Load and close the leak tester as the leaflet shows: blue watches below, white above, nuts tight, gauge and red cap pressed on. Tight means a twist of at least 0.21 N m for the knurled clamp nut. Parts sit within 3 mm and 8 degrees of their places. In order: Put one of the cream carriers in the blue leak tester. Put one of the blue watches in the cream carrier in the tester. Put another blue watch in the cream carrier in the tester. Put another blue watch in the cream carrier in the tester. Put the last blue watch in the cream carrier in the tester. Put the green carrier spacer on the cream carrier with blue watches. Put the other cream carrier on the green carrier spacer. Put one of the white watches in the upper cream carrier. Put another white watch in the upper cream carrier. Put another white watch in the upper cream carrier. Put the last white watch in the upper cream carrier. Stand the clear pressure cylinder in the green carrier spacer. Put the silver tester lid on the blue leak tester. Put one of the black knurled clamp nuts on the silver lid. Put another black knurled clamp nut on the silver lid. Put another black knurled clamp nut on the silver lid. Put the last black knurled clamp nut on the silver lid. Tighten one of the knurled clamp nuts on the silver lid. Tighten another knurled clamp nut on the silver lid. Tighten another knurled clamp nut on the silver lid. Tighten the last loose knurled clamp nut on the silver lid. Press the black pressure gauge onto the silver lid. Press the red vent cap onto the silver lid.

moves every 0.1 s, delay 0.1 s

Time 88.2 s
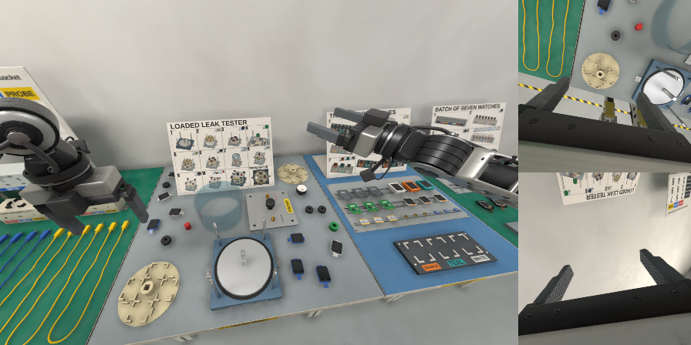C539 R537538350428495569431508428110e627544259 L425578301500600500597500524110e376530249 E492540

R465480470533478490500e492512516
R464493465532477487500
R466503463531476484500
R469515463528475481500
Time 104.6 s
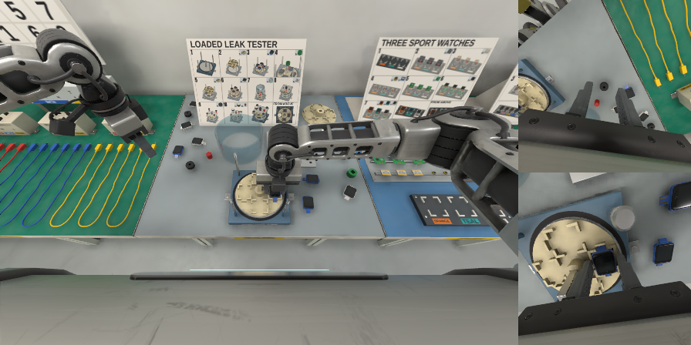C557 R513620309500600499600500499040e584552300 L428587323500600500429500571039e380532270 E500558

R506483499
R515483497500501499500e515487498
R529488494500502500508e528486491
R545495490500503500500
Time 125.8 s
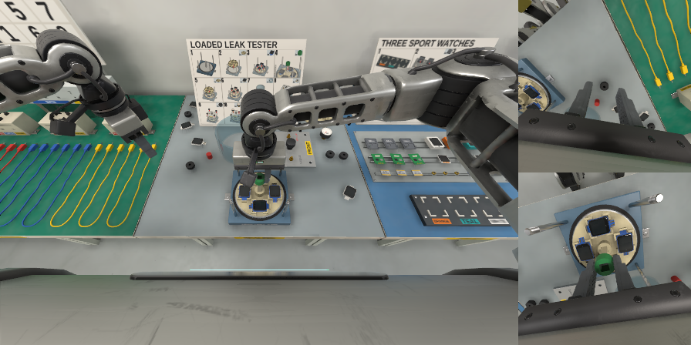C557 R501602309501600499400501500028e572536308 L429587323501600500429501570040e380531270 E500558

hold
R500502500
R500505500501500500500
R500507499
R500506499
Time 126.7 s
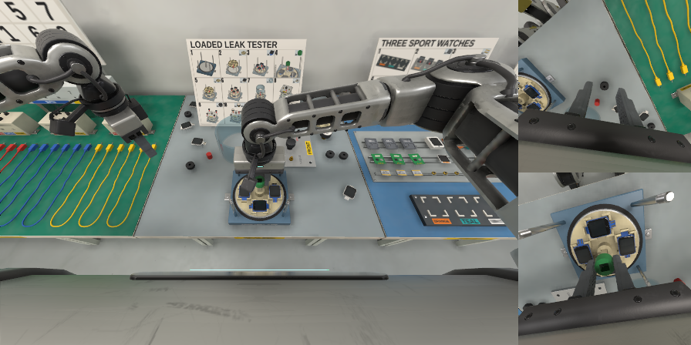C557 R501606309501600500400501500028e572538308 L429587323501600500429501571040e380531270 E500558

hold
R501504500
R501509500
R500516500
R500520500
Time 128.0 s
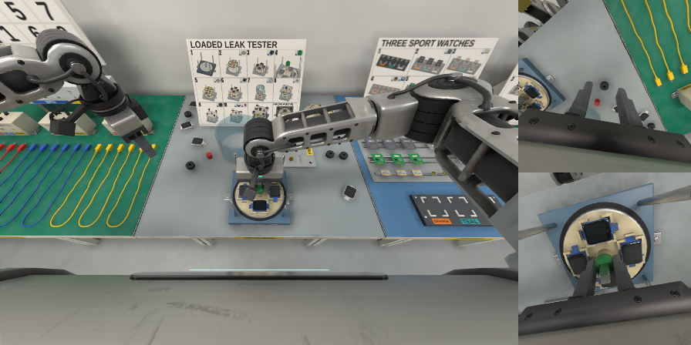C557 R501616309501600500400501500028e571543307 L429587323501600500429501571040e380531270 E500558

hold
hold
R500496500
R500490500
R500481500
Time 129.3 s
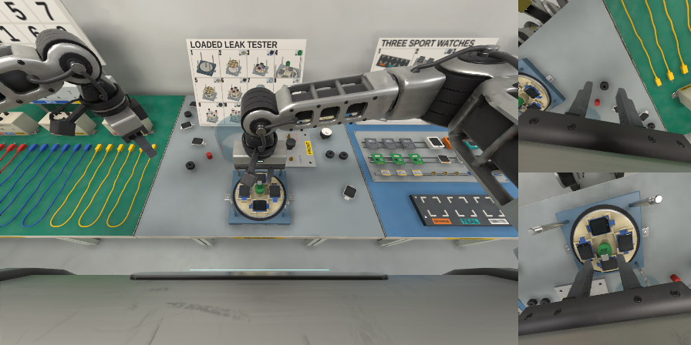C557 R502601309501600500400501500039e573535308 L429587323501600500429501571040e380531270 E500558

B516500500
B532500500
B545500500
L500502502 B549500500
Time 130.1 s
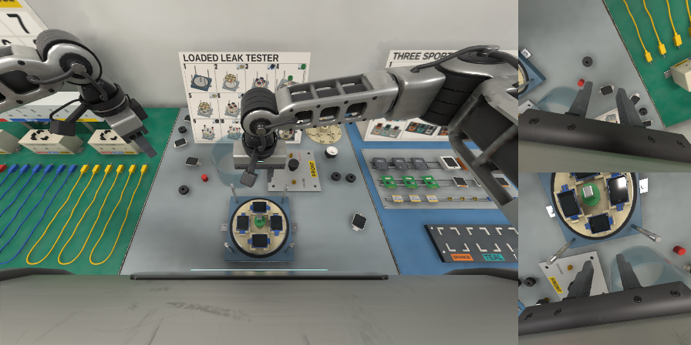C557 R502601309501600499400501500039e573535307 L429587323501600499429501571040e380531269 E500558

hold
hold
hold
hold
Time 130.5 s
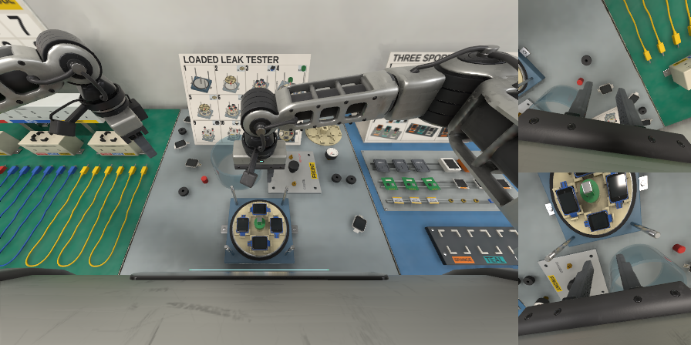C557 R501601309501600500400501500039e573535308 L429587323501600500429501571040e380531270 E500558

hold
R505500505499507500500 L499500506500501500500
R512500512498515500515 L498501515500503500500
R521500523497528501500 L496504528500506500500
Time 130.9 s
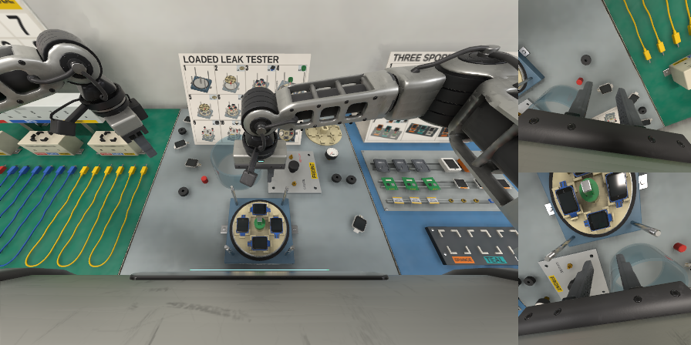C557 R502601310501600499400501504039e573535308 L428587324501600500429501571040e380532270 E500558

R530500532496540502500 L494510540500508500518
R535500539495547503500 L493522549500509500500
R537500542495550504500 L493533554501510501500
R537500542495551505500 L492540554501510501500
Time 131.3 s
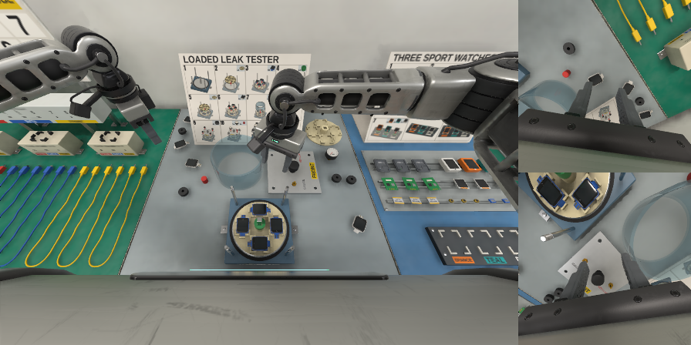C557 R514601323496600494417500556054e584536304 L426592340501600499438501578040e386534280 E500558

R537500542497551505500 L492542551501510500500
R537500543498551506500 L494542541501508500500
R537500545499551506500 L496540531501506501500
R538499546501552506500 L497532518
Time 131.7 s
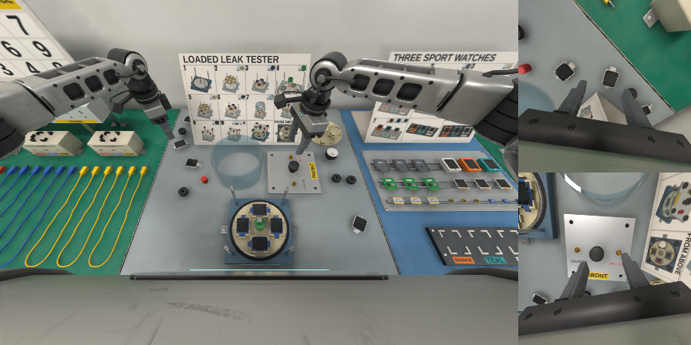C557 R530601342483598496481500598054e595538298 L423610361501600499449501586058e402542294 E500558

R539499546502552506500 L498521508
R540499546504552506500 L499510503502501500500
R541500547505552505500e504497498
R541505547505552504500 L500501500
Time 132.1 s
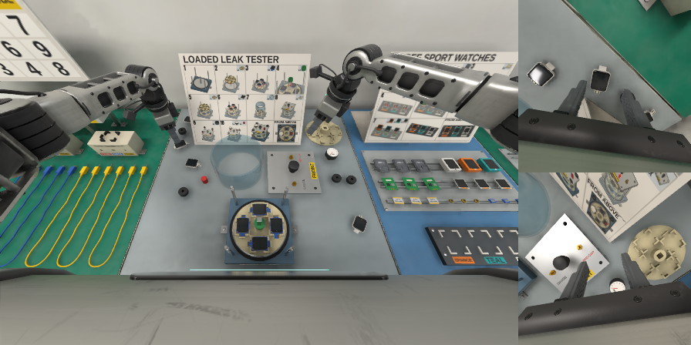C557 R548601362478596515557500582054e600539295 L422620366500600500452500588058e410546298 E500558

R541511546506551503500
R535525538506543501500
R527535529505533500500
R516534517503520500500
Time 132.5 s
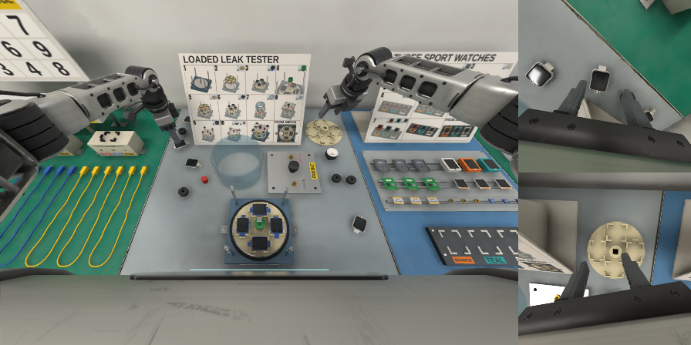C557 R565606381492594534598501522054e597541297 L422620366500600501452499588058e410546297 E500558

R506524508502509499500
R501513502
hold
R500500500500500500500
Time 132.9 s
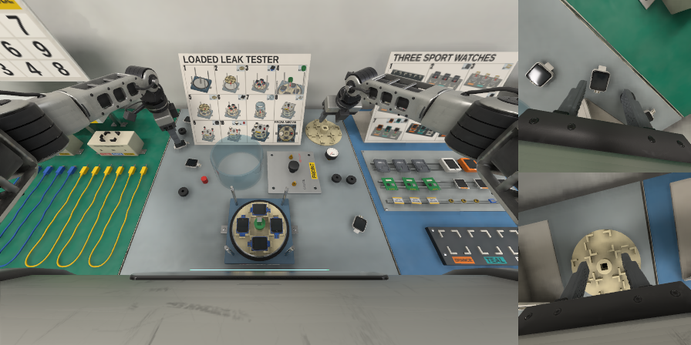C557 R570617386499593538600500502054e591546299 L422620366500600501452499588058e410546297 E500558

hold
R499500500
hold
hold
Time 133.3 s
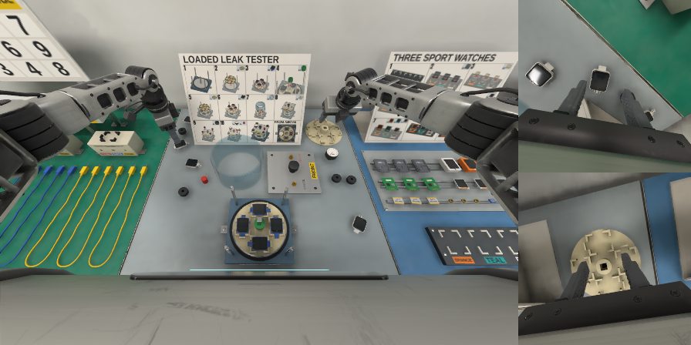C557 R570617386499593538600500502054e591546299 L422620366500600501452499588058e410546297 E500558

hold
R497503498
R496507495
R497512495
R498514497
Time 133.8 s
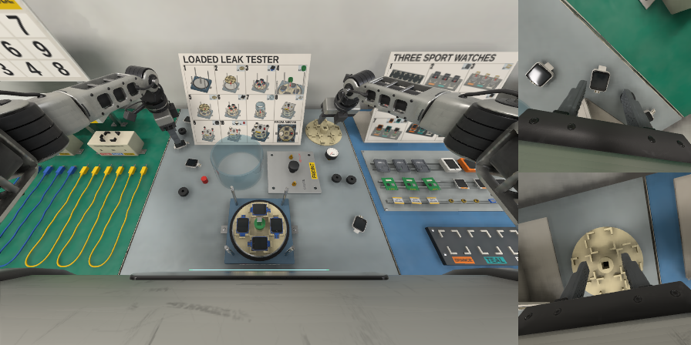C557 R569619385499593538600500502054e591547299 L422620366500600501452499588058e410546297 E500558

R498515499
R500514500
R500510500
R500505500499500500460
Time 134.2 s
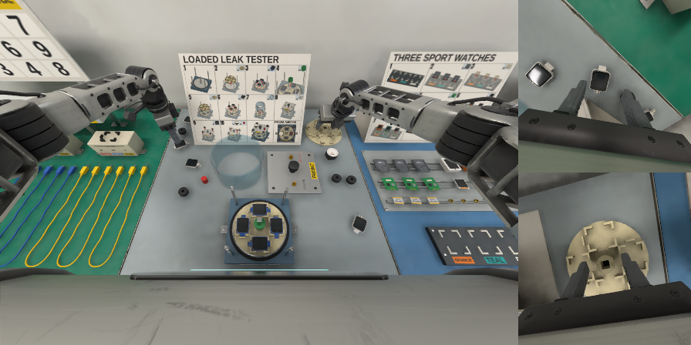C557 R568625384499593538600500502054e589550299 L422620366500600501452499588058e410546297 E500558

R500501500500500500460
R500500500500500500460
hold
hold
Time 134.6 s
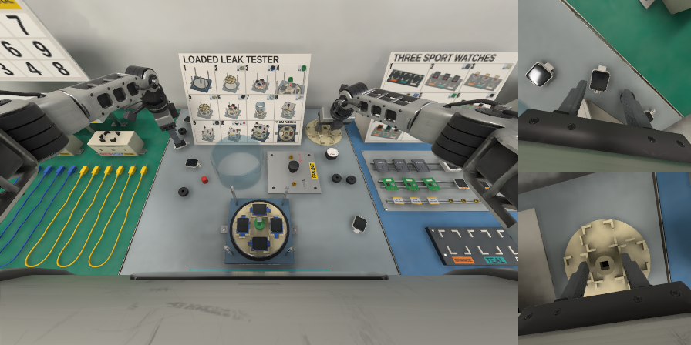C557 R568626384499593537600500502054e588550299 L422620366500600501452499588058e410546297 E500558

hold
R500499500500500500464
hold
hold
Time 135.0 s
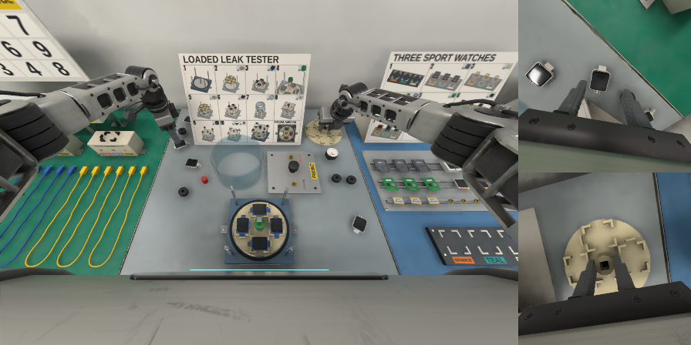C557 R568626384499593537600500502028e588550299 L422620366500600501452499588058e410546297 E500558

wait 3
R500492500
R499483499500499500500
R495468493500497500500
R489456485500493500500
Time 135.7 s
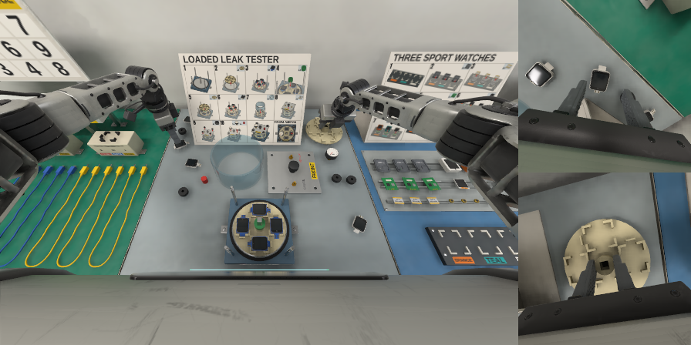C557 R568623384499593537600500503028e590548299 L422620366500600500452500588058e410546297 E500558

R480448472500487500500
R471446460500482500500
R466447452499479500500
R464450449499477500500
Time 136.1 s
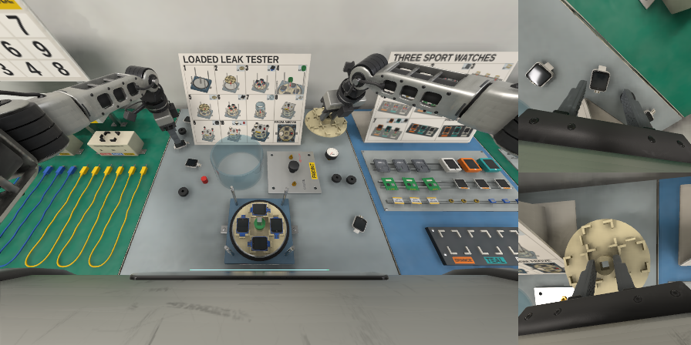C557 R560602373493592537598499521028e603538293 L422620366500600500452500588058e410546297 E500558

R463462448499476500500e516481488
R463475447499476500500
R463488447499476501500
R464496447499476501500
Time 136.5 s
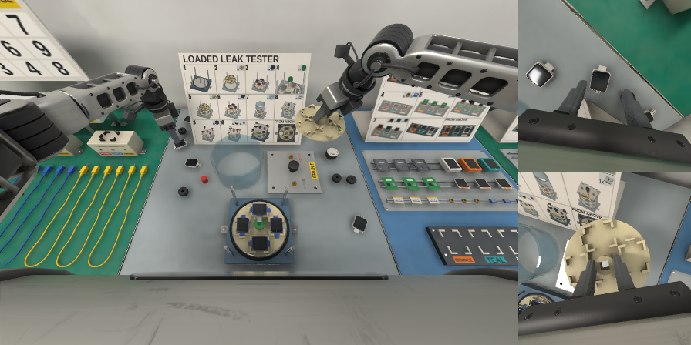C557 R544584350481593532585499553028e611530287 L422620366500600500452500588058e410546297 E500558

R464500447499476500500
R463500447499476500500
R463500447499477500500
R464500447499477500500
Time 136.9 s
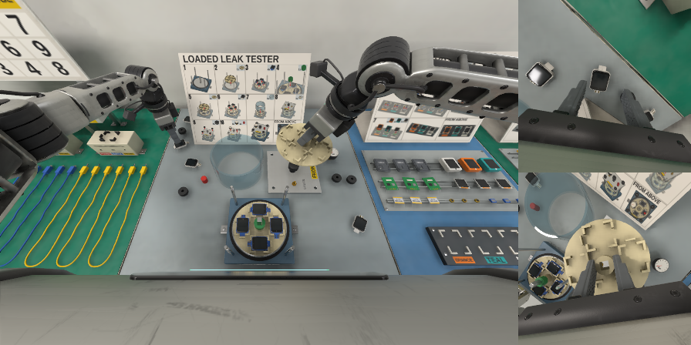C557 R529583327471593523561500579028e611531287 L422619366500600500452500588058e410546297 E500558

R465500446499476500500e486502514
R465501447500476500500e480501518
R465504448500477501500e475505520
R467510450499478501500e470510520
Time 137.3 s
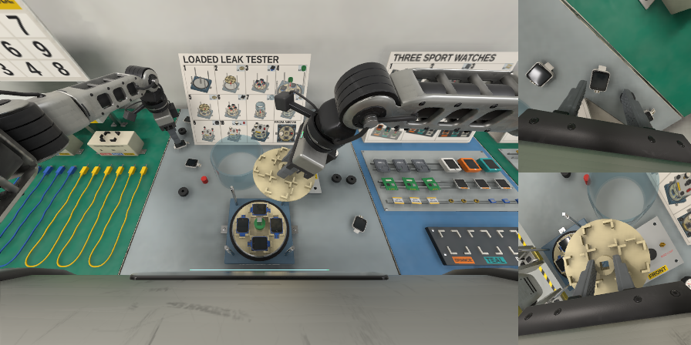C557 R513584304465593511529500596028e604533293 L422620366500600501452499588058e410546297 E500558

R474522458499482500500e471518516
R480531468500486500500e476522511
R489529481500492500500
R496520492500497500500
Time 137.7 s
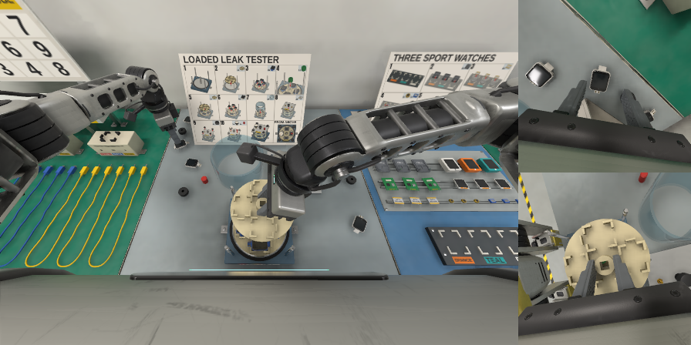C557 R501593285463593501502500600028e592540300 L422620366500600500452500588058e410546297 E500558

R499510498
hold
hold
hold
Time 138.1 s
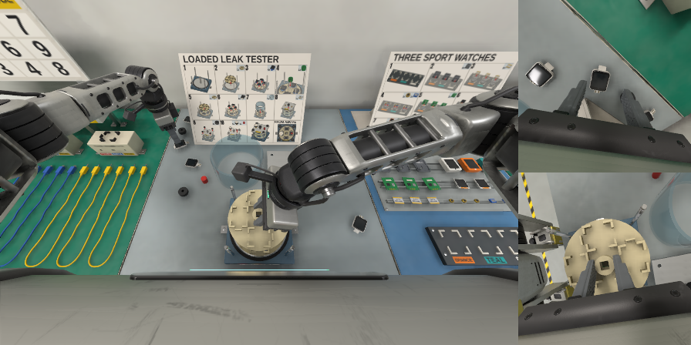C557 R500598283463593500499500600028e590543300 L422620366500600501452499588058e410546297 E500558

hold
R501501500 L502503497499500500500
R502502499500500501500 L504507495
R502503499 L504512495
R501504499 L502514497
R500505500 L501514499
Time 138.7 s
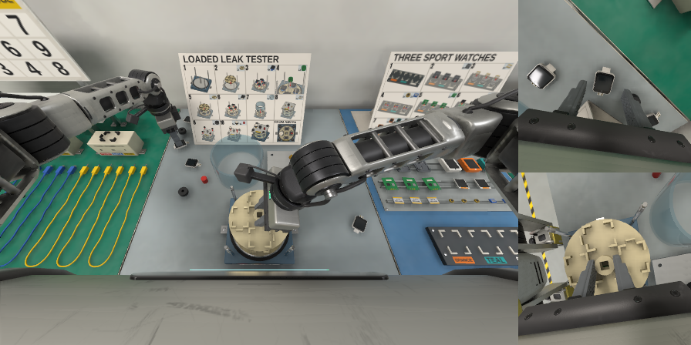C557 R501599283463593500499500600028e591544299 L423623365500600500452500588058e410548297 E500558

R500505500 L501513500
R500506500 L500509500
R500506500 L500505500500500500460
L500502500500500500460
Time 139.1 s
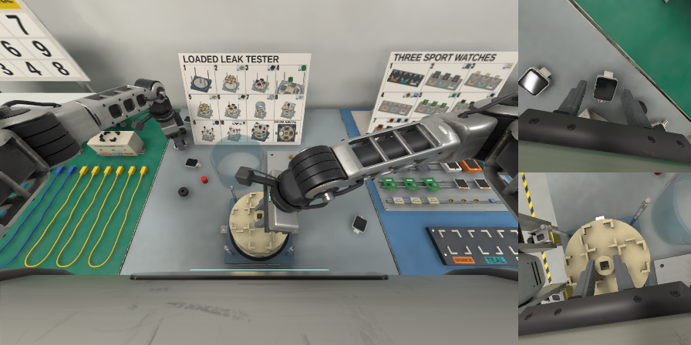C557 R501602283463593500499500600028e591545299 L423628364500600499452500588058e412550297 E500558

L500500500500500500460
R500500500
hold
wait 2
R500504500
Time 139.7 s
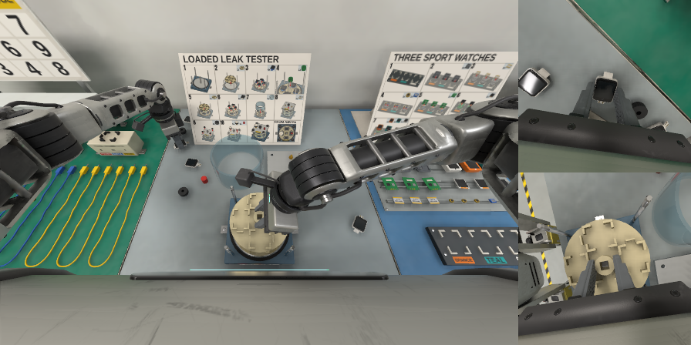C557 R501603283463593500499500600028e591546299 L423628364500600499452500588033e412550297 E500558

R500509500
R500511500
R500510499
R500507500
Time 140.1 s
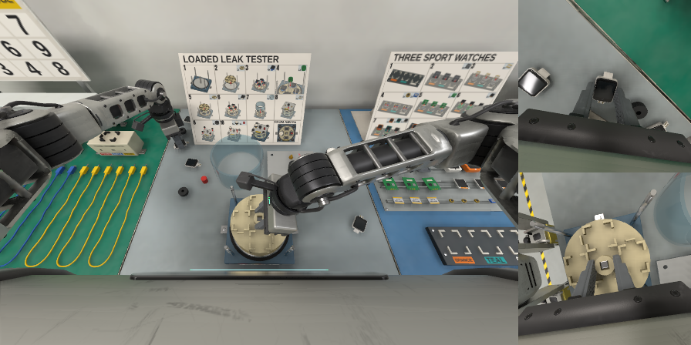C557 R501606283463593499499500600028e591548298 L423628364500600499452500588033e412550297 E500558

hold
hold
R500500500
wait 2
R500500500500500500511
hold
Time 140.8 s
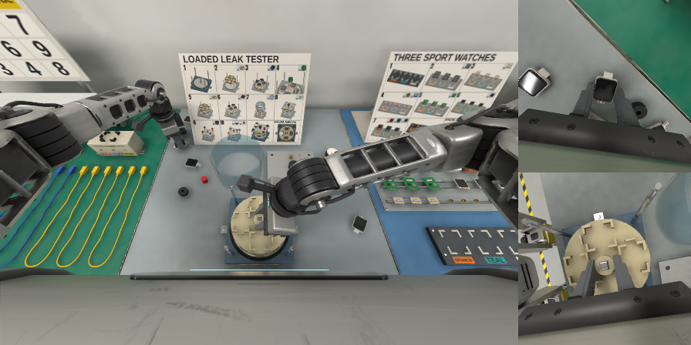C557 R501608283463593500499500600028e591549297 L423628364500600499452500588033e412550297 E500558

hold
hold
R500499500 L500499500
R501492500 L500492500
R502483500500502500500 L501483499
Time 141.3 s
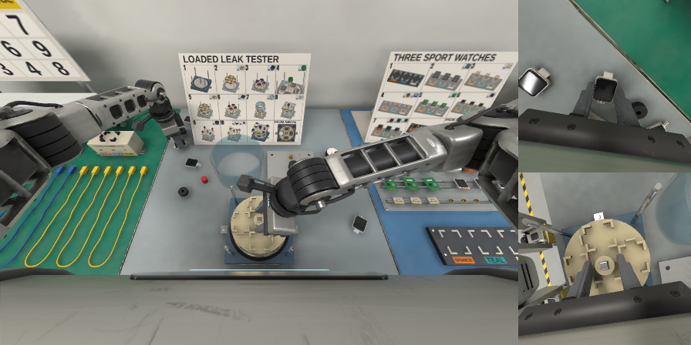C557 R501608283463593500499500600039e591549298 L423628364500600499452500588033e412550297 E500558

R508471503499507499500e506480503 L506469495500501500500
R518463508499515497519 L513456488500502500500
R533468517499527495500 L525448477500504500500
R547480526498538493500 L536446467499507499500
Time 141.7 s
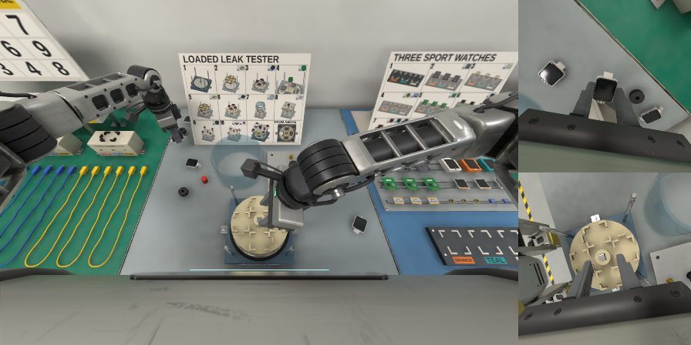C557 R505596284465594503511501599039e595542298 L426615362500600500453500589033e405544295 E500558

R556491531496545493500 L543449462499508499500
R560498530495548493500 L545455460499508500500e492482497
R561500521494549493500 L545469458499508500500e498487501
R562502511493549494500 L546482458498508500500
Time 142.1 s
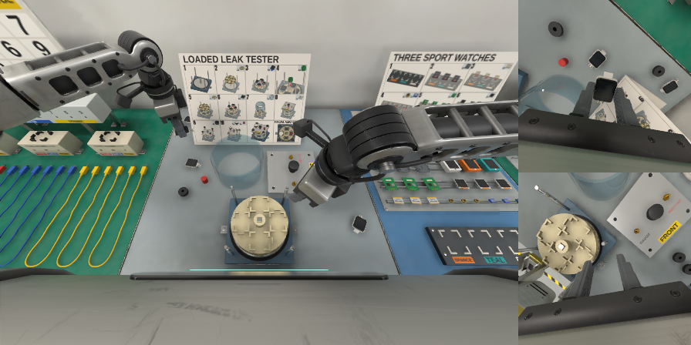C557 R527591297481597516568501573051e610536287 L444594347500600501464499593033e397536291 E500558

R562509498492549496500 L546493458498509500500
R563518486491549497500e530493449 L547498459499509500500
R561531477491548499500 L547500458499508500500
R558541475492546500500 L546500459499508500500
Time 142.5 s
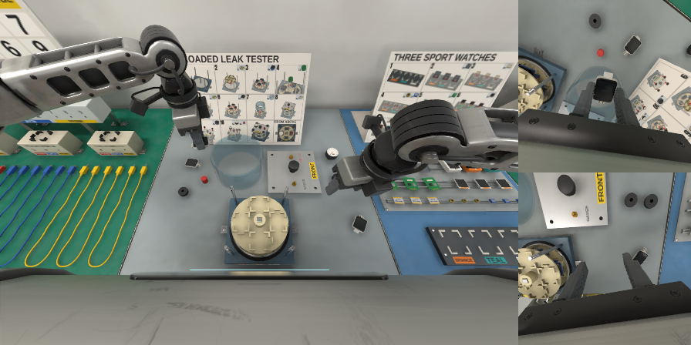C557 R555594296498599511600501507058e624533268 L464589328499600500476500597033e401535294 E500558

R548546479493538501500 L546501459499509499500
R536544486495529501500 L546501459500509499500
R521534493497517500500 L545504460500508500500
R509522497499507500500 L543509462499508500500
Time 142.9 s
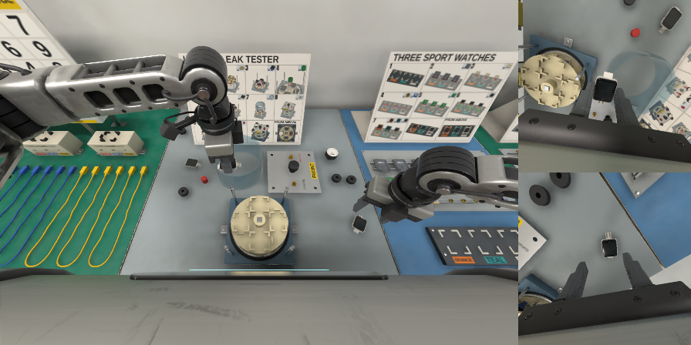C557 R576613288500600501587501451058e630532248 L484589310500600500489500599033e413537301 E500558

R502511500 L536521468499507500500
R500503500500500500500 L527531476500505499500
L515528486
L506520494500501499500
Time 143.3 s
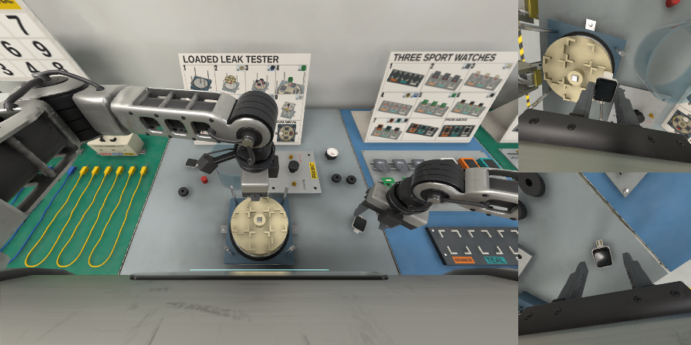C557 R578619287500600500584500445058e630533248 L500597296499600499499501600033e429544306 E500558

L502511499
hold
hold
hold
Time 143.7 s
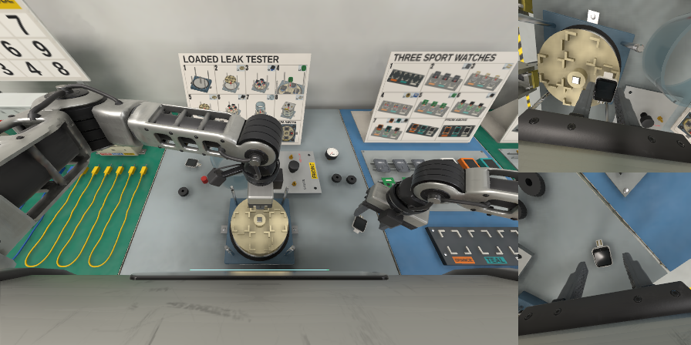C557 R578619287500600500584500445058e630533248 L502603295500600499500501600033e430547305 E500558

hold
R497504500 L499501499500500501500
R495508499 L499503498
R495512499 L499506499
R497514500500501500500 L500508500
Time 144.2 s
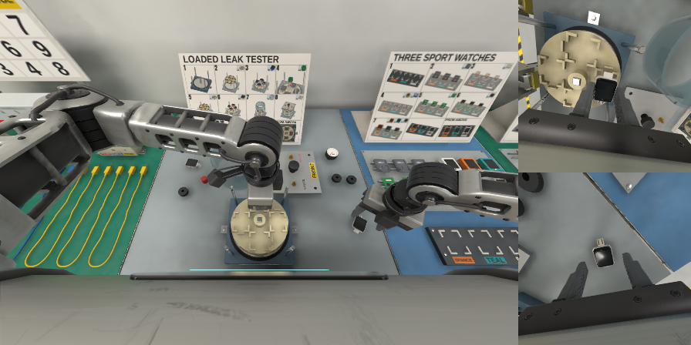C557 R577622287500600500584500445058e630534250 L502604294499600499500501600033e430547305 E500558

R499515500 L500508500
R500514500 L500508500
R500509499 L500507500
R500505500 L500506500
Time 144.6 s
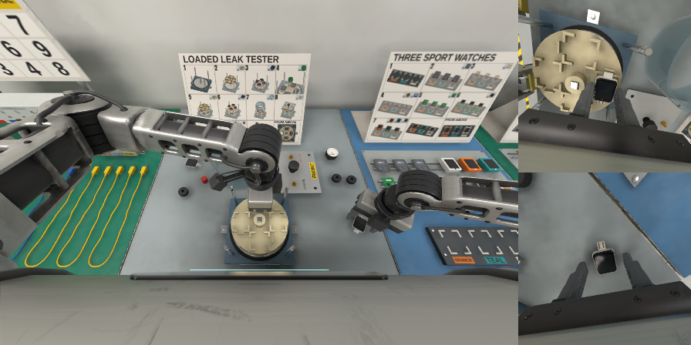C557 R576628287500600500583500445058e629537253 L501607294499600499500501600033e430549304 E500558

L500505500
R500500500500500500460 L500503500
R500499500500500500460
R500500500500500500460
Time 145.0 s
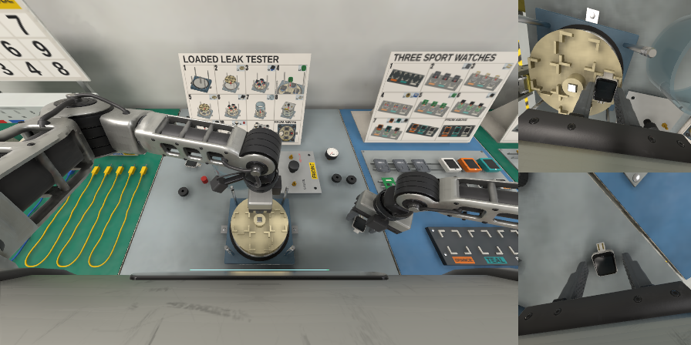C557 R576629287500600500583500445041e628537253 L501609294499600499500501600033e430550304 E500558

R500500500500500500467 L500500500
hold
hold
L500500500500500500510
L500500500500500500507
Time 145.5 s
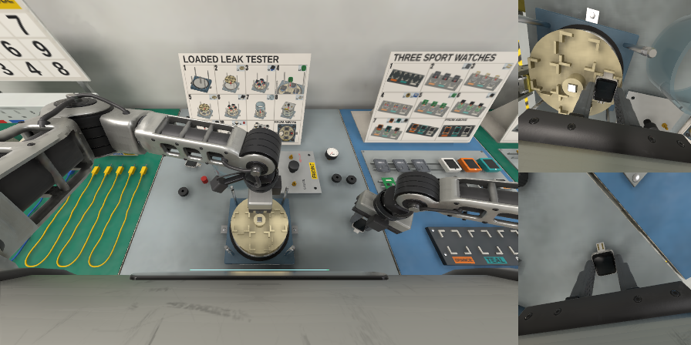C557 R576629287500600500583500445033e628537253 L501609294499600499500501600034e430550304 E500558

hold
hold
R500499500 L500499500
R500492500 L500492500
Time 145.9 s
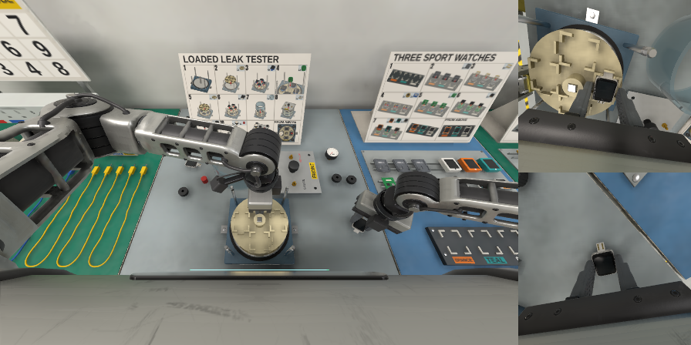C557 R576629287500600500583500445033e628537253 L501609294499600499500501600040e430550304 E500558

R498483500 L499483501
R492469501500498500500 L493470505
R482456504500496500500 L484461512500501500518
R467449510500494500500e495496522 L472467521500502500500
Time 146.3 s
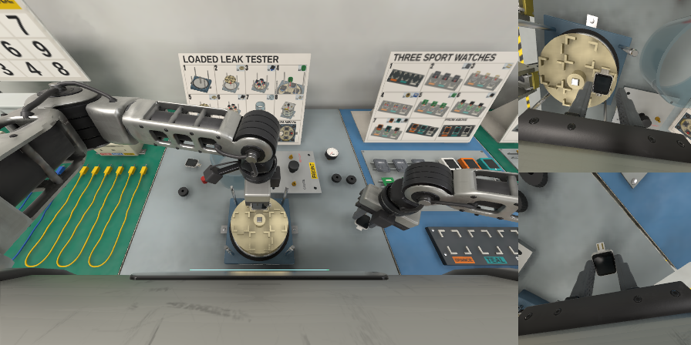C557 R573618287500600500584500446033e629535251 L499599296500600499500501600040e429546305 E500558

R453448516500492500500e486500546 L461478530500503500500
R445451520499490500500 L454489536500504500500
R442457521499489500500 L451497538500504500500
R441470518500488500500 L451500538500504500500
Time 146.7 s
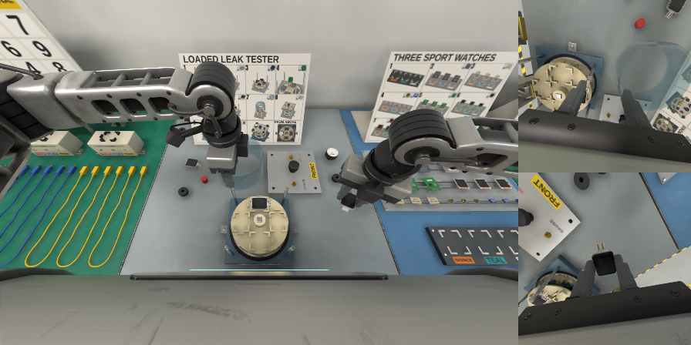C557 R553596294500600500591500458033e624534268 L482591310500600499505501600058e413538301 E500558

R440483512500488500500 L451502538500504501500
R440493503500489500500e447503551 L451508537500504501500
R441498495500489501500e444502542 L451517537501504500500
R443501485500489501500 L451531537501504500500
